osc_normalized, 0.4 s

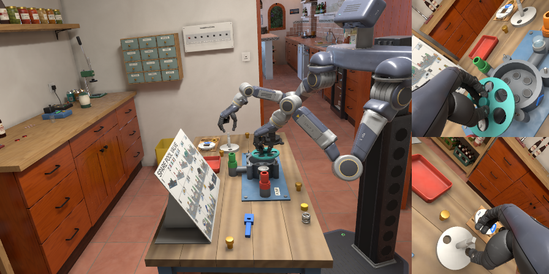R 491 -447 116, 0 0 -100, 98 -18 0, 37, tips 15 21 124, 24 73 125, 7 73 125, -10 40 66, -22 39 59. L 456 -29 146, 0 0 -100, -71 70 0, 11, tips 15 -33 124, 24 -60 125, 6 -59 126, -10 -43 56, -22 -42 51. Base. Camera 923 1073 659, -18 -92 -34, -97 23 -10

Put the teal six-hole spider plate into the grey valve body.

[0.000, -0.002, -0.001, 0.000, 0.000, 0.000, 0.23, 0.000, 0.000, 0.000, 0.000, 0.000, 0.000, 0.000, 0.000, 0.000, 0.000, 0.000, 0.000, 0.000, 0.000, 0.000, -0.081, -0.438, -0.224, 0.000, 0.000, 0.000, 1.00, 0.000, 0.000, 0.000, 0.000, 0.000, 0.000, 0.000, 0.000, 0.000, 0.000, 0.000, 0.000, 0.000, 0.000, 0.000, 0.000, 0.000, 0.000]
